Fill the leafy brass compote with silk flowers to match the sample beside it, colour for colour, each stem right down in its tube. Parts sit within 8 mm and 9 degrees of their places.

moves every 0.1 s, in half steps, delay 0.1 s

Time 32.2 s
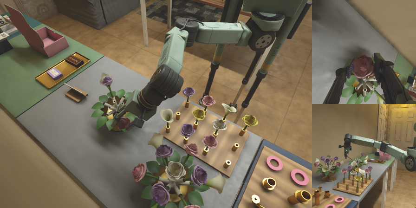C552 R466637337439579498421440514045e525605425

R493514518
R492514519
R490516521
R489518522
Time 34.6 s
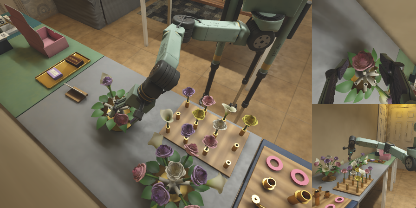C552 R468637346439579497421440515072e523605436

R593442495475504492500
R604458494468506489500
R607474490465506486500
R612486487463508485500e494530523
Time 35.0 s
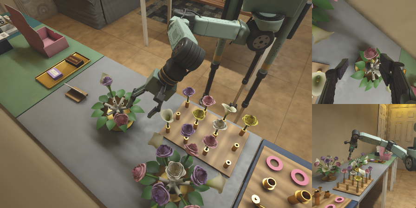C552 R488626345443581484419448528072e523604442

R615494484462508486500e493538518
R612502484463506488500e494540513
R615508484462506486500e496542505
R615514481463506485500e496544499
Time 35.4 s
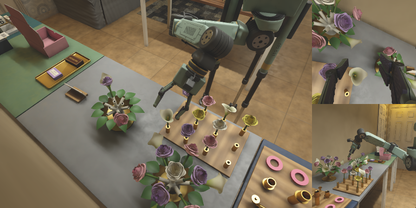C552 R511624343449578465417465543072e522612445

R616522480462506486500e496550492
R612528479462506486500
R606536476465506486500
R591548472471506488500
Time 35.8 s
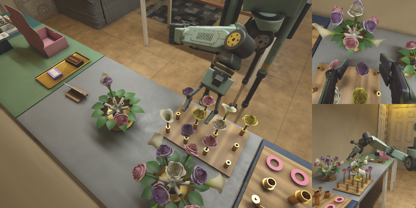C552 R535629339453571447417486554072e521622443

R577558470474504491500
R546554476484502494500
R516538484
R502522491
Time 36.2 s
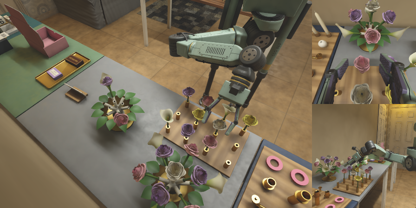C552 R548640334455564438418499558072e522631438

hold
hold
hold
R497506497
R495516496
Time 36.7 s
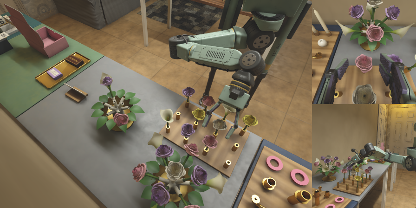C552 R548642333455564438418499558072e522632438

R491530489
R487540484498500499500
R484544479
R485540477
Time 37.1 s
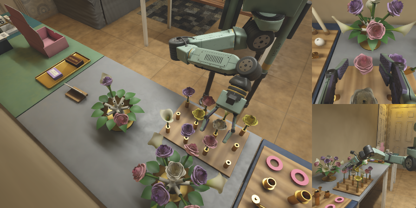C552 R546648330456564437418500558072e523636439

R487530481
R492518488
R497508495
R498502499
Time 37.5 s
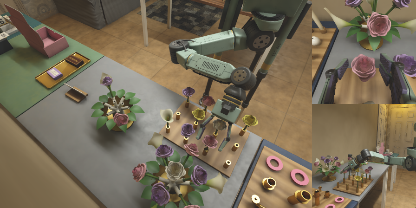C552 R543654327456564437418500558072e523638438

hold
R500500500500500500471
R500500500
hold
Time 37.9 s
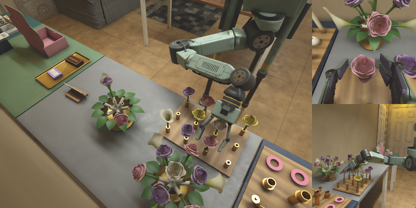C552 R543654327456564437418500558068e523639438

hold
hold
hold
hold
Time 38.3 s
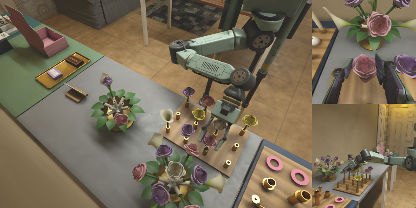C552 R543654327456564437418500558050e523639438

hold
R500498500
R500486500
R500466500
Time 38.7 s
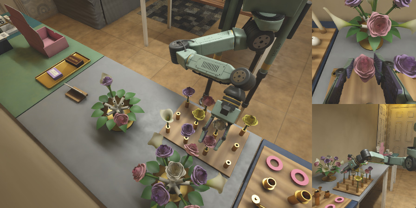C552 R543653327456564437418500558045e523638438

R500436500
R501414498501502496500
R504422498503508484500
R508444499503512471500
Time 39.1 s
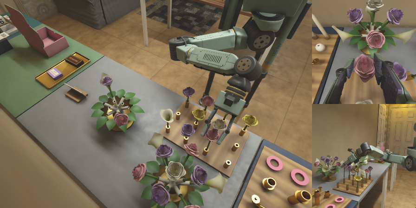C552 R544638327458567439420504560044e522630434

R510460498503514466500
R510466498503516466500
R514470496504516464500e502476476
R515472497504516464500e500460487
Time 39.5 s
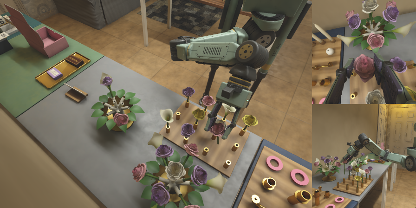C552 R546630326470578445430521568044e523626427

R519470495504516464500e500462487
R522472495503514466500
R525476495503514466500
R525480495504516464500
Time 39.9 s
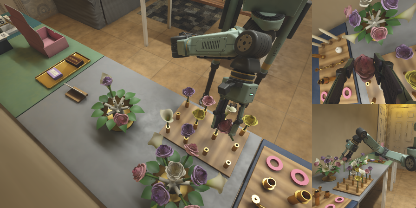C552 R551624325485585449445536576044e524621423

R529480493504516464500
R532480493504514464500
R532484493504514467500
R530484492503514469500
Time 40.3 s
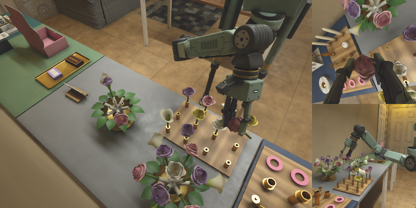C552 R557620324502588453465545582044e525621418

R529488493502510476500
R525490495502506486500
R515494497e496474515
R507498498
